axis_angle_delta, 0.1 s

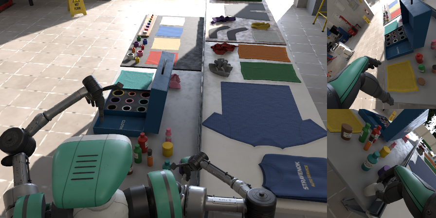R 349 -384 900, -1 0 -100, 100 -1 -1, 17, tips 14 29 125, 24 62 126, 6 60 125, -10 40 60, -21 40 54. L 531 -39 1200, 0 0 -100, -100 0 0, 96, tips 15 12 123, 21 -106 124, 4 -106 125, -13 -107 122, -28 -104 102. Base. Camera -601 -44 2002, 79 -19 -58, -24 -97 0

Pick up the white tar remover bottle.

right position: 0.0 0.0 0.1; gripper: 0.2; thumb: 0.3 1.4 -0.4; index: -0.2 -0.9 -0.3; middle: 0.0 -0.5 -0.2; ring: 0.0 0.1 -0.2; little: 0.0 0.0 -0.1
